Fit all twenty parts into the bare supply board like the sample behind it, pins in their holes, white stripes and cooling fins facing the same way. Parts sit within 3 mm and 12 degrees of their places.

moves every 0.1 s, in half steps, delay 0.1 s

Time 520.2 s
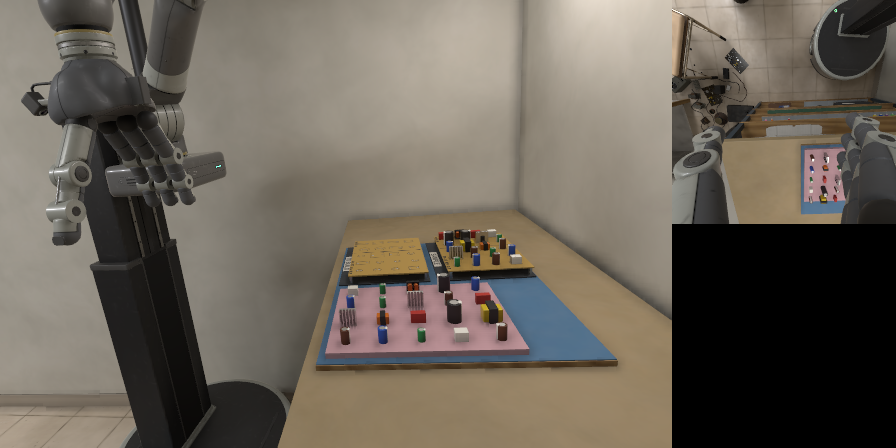C515 R429519372500600500520500598153t500408676i530590678m500590678r470590678e432421467

hold
B505500496
B517500487
B532499474
R506502497 B545499464
B553498459
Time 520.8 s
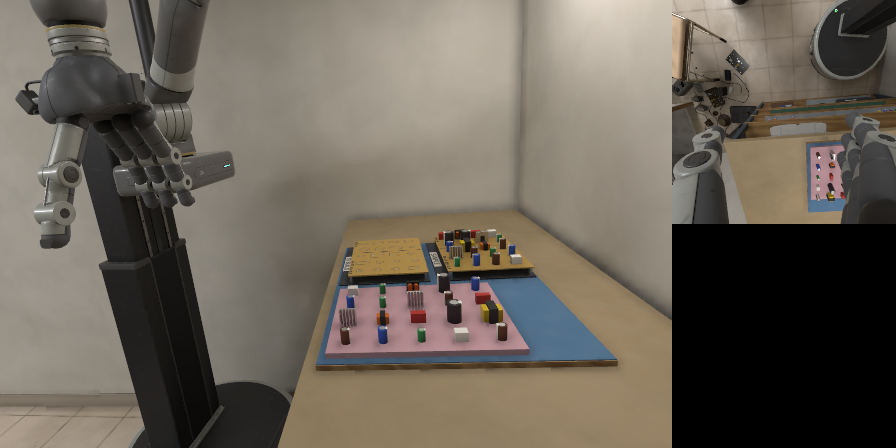C515 R430519367500600500526500597153t500408676i530590678m500590678r470590678e437421463

B554498457
B550498459
R498500500 B541499467
B528499478
B513500490
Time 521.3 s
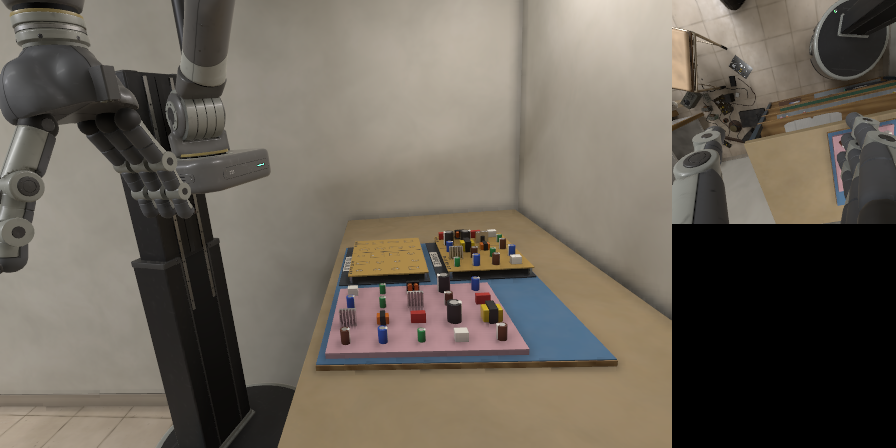C515 R433519351500600500539500592153t500408676i530590678m500590678r470590678e453421445

R496498503
hold
hold
hold
hold
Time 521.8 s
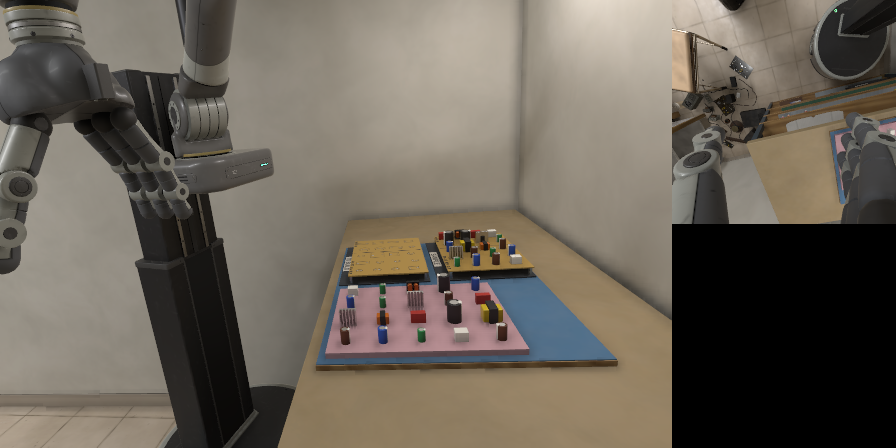C515 R433519351500600500540500592153t500408676i530590678m500590678r470590678e455422443

hold
hold
Ri500505498r500505498
Ri500516492r500516492
Ri500522488r500522488
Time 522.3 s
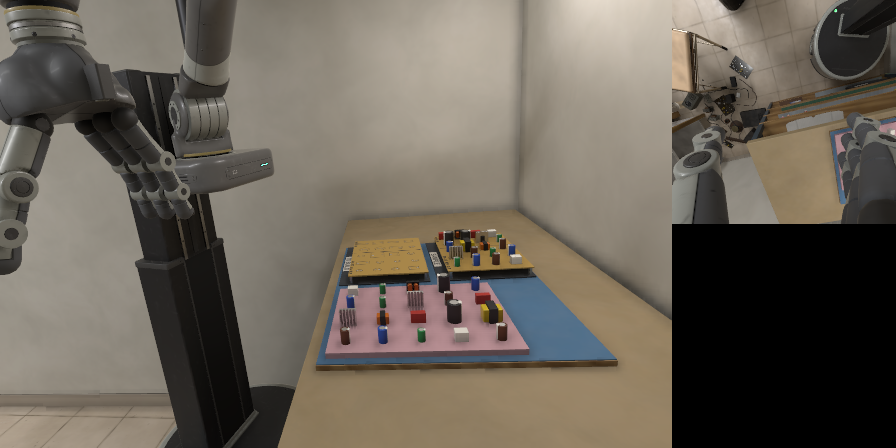C515 R433519351500600500540500592153t500408676i530593677m500590678r470593677e455422443

Ri500522486r500522486
Ri500516489r500516489
Ri500512491r500512491
Ri500508494r500508494
Ri500505496r500505496
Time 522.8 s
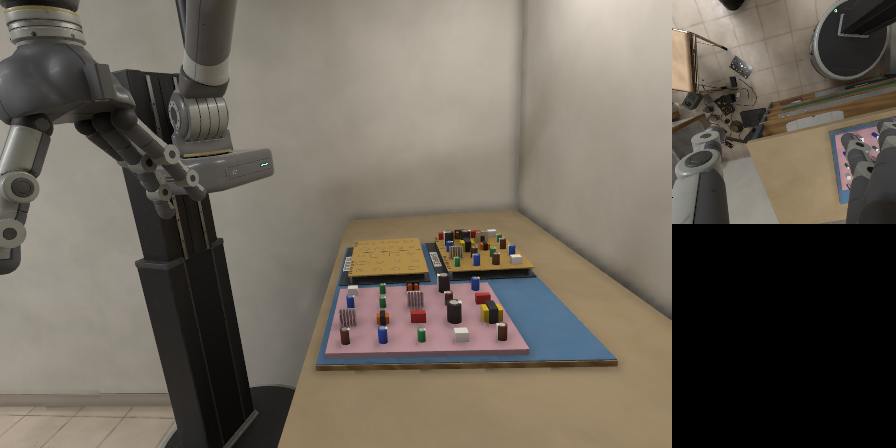C515 R433519351500600500540500592153t500407676i530622659m500590678r470622659e455422443

Rt500503500m500497500
Rt500512500m500489500
Ri500501499m500489500r500501499
Rt500510499m500490499
Rt500508499m500490499
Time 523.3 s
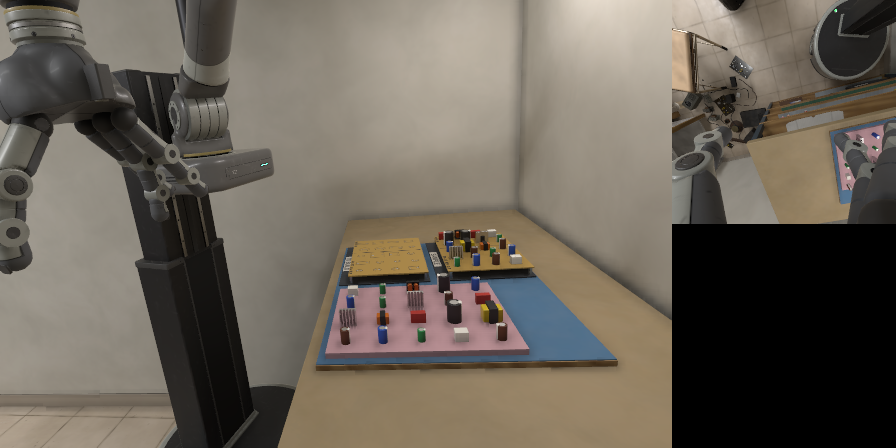C515 R433519351500600500540500592138t500418676i530624657m500579679r470624657e455422443

Rt500507500m500489500
Rt500507500m500488500
Rt500507500m500488500
Rt500507500m500488500
Rt500508500m500488500
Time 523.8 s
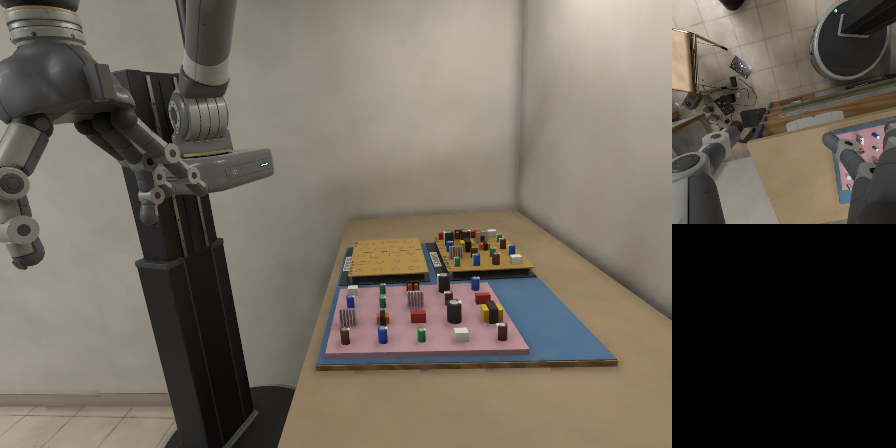C515 R433519351500600500540500592110t500429676i530625657m500561678r470625657e455422443

Rt500508499m500488500
Rt500509500m500488500
Rt500509500m500488500
Rt500510500m500488500
Rt500510500m500488500
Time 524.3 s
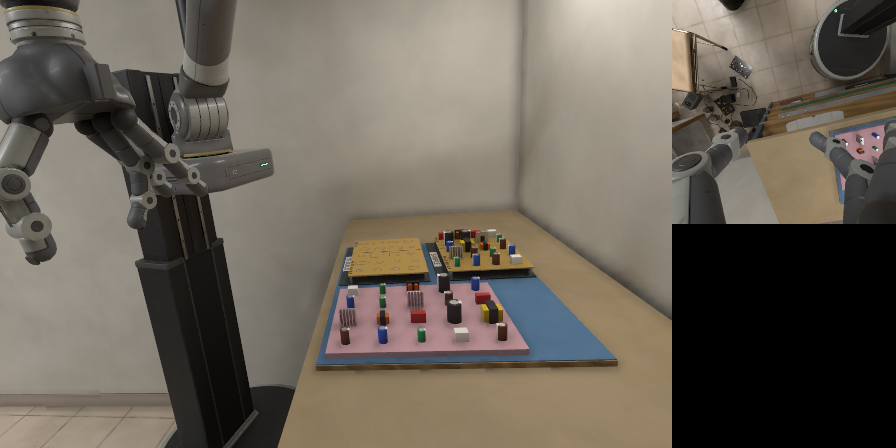C515 R433519351500600500540500592081t500440676i530625657m500543678r470625657e455422443

Rt500510500m500488500
Rt500511500m500488500
Rt500511500m500488500
Rt500512500m500495500
Rt500512500m500495500
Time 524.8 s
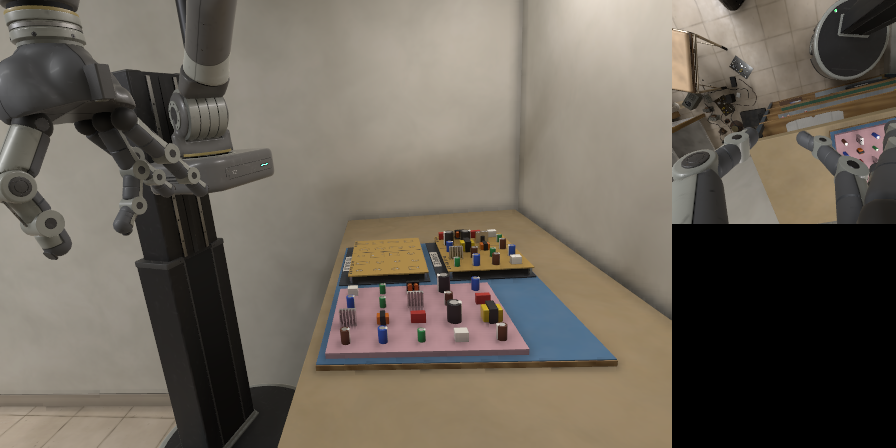C515 R433519351500600500540500592048t500455676i530625657m500526678r470625657e455422443

Rt500512500
Rt500513500
Rt500509500
Rt500505498i500498502m500491497r500498502
Rt500503500i500500501m500499500r500500501
